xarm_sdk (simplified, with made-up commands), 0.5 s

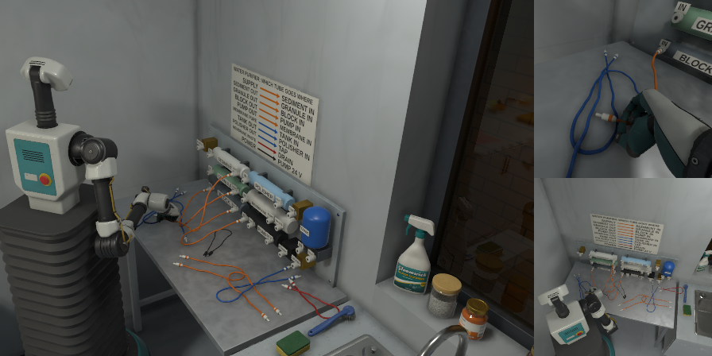R 360 -236 823, 15 40 -90, 94 -35 0, 0, tips 18 36 106, 19 53 108, 7 43 70, -10 40 62, -21 39 56. Base. Camera -1346 -1120 1970, 87 21 -44, 26 -97 5
arm.set_servo_cartesian([359.5, -235.8, 822.5, 179.9, -25.2, 69.8])
arm.set_gripper_position(0)
arm.move_thumb(18.3, 36.5, 106.2)
arm.move_index(19.0, 52.5, 107.9)
arm.move_middle(6.8, 43.4, 69.7)
arm.move_ring(-9.7, 39.9, 62.1)
arm.move_little(-20.6, 39.1, 56.3)
base.move(0.0, 0.0, 0.0)

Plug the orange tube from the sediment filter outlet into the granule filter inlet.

arm.set_servo_cartesian([359.5, -235.9, 849.7, 179.9, -25.2, 69.8])
arm.move_thumb(19.0, 48.1, 99.7)
arm.move_index(21.7, 41.7, 100.6)
arm.move_middle(6.8, 43.5, 63.7)
arm.move_ring(-9.6, 40.8, 57.5)
arm.move_little(-20.7, 39.7, 52.9)
base.move(-0.1, -0.1, 0.0)
